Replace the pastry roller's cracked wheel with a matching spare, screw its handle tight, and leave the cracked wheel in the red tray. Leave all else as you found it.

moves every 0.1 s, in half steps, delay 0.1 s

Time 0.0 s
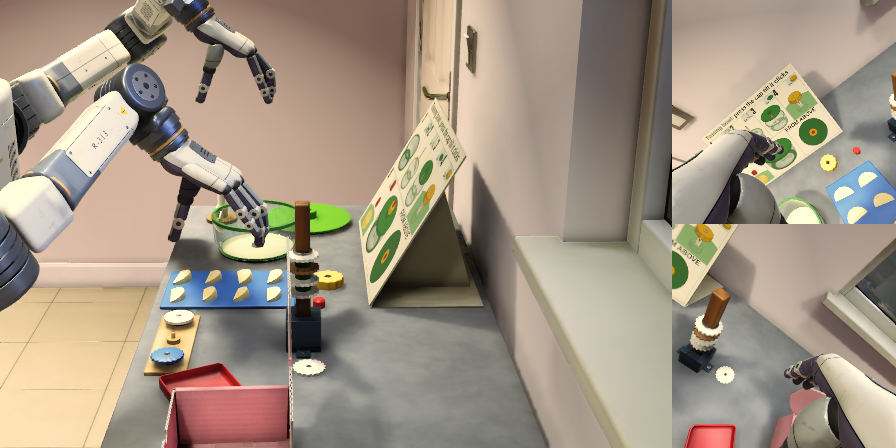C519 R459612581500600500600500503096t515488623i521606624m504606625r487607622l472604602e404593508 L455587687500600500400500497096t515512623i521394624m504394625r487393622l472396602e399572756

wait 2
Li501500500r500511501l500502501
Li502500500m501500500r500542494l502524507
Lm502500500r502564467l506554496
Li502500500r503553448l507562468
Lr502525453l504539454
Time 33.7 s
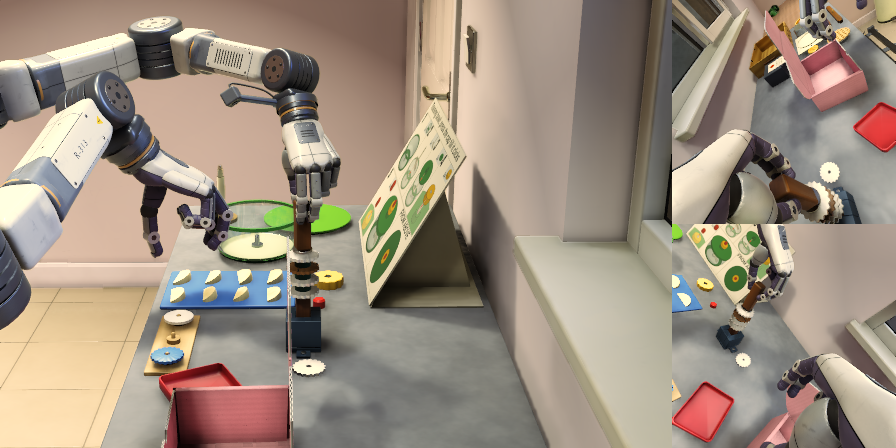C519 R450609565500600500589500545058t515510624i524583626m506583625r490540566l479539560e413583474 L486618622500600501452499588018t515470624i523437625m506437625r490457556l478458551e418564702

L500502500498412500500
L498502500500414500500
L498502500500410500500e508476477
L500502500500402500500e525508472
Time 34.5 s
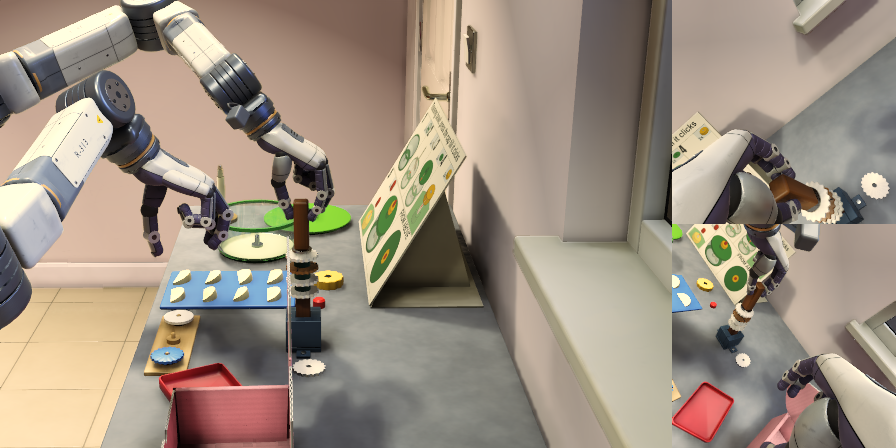C519 R450609565500600500589500545058t515510624i524583626m506583625r490540566l479539560e413583474 L486618623500600499402500481018t515470624i523437625m506437625r490457556l478458551e423552688

L500502498502378502500e540484390
L500502500502378502500e536490386
L498502500500380502500
L498502498500380502500e530524407
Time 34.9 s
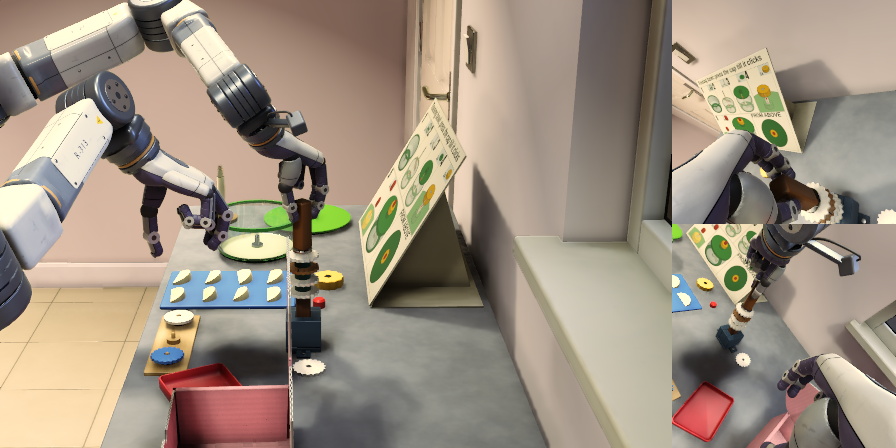C519 R450609565500600500589500545058t515510624i524583626m506583625r490540566l479539560e414583474 L487618623501600500445500417018t515470624i523437625m506437625r490457556l478458551e430551668

L498502498500378502500
L498502498500380502500e520530414
L498502498500390502500e513526424
L500502498500410502500e506518439
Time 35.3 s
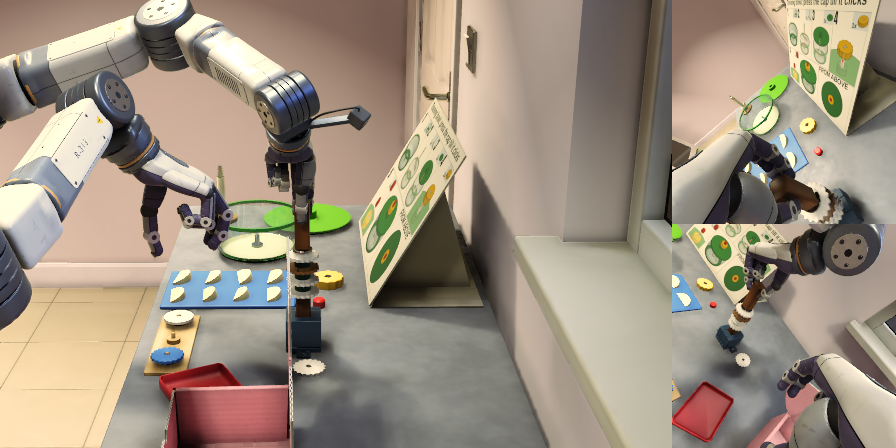C519 R450609565500600500589500545058t515510624i524583626m506583625r490540566l479539560e414583474 L486618623501600500520500402018t515470624i523437625m506437625r490457556l478458551e434556653

L500502498500440500500t501488497i500505499m500507498
Lt500499500i500501500m500501500e500502482
L500502500498504500500t500502500i500498500m500498500
L500502500498532500500t500504500i499496500m500496500
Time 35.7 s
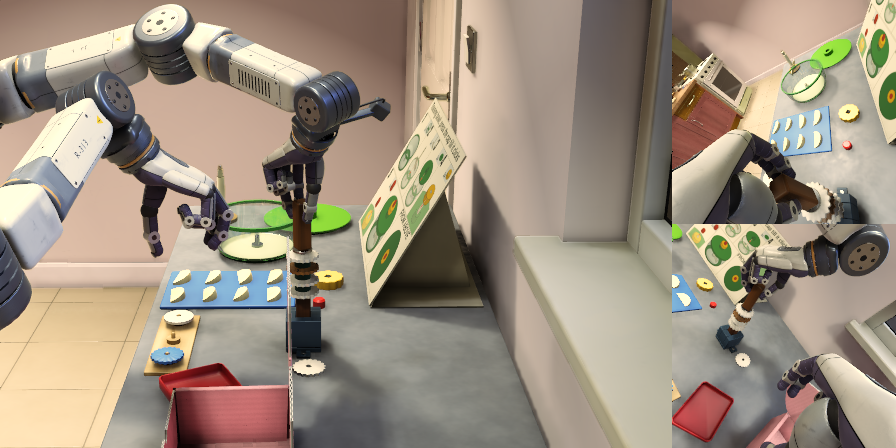C519 R450609565500600500589500545058t515510624i524583626m506583625r490540566l479539560e413583474 L486618623500600501552500415020t515471625i523437626m506437626r490457556l478458551e435557648

L500502500500560500500t500508500i500490500m500490500r500501502l500501501
L500500500500590500500t500509500i500490500m500491500r500502504l501502503e484456542
L500498500500610500500t500505500i501494500r501504505l501502506
L500498500500618500500i501499500m500499500r500502506l500501504
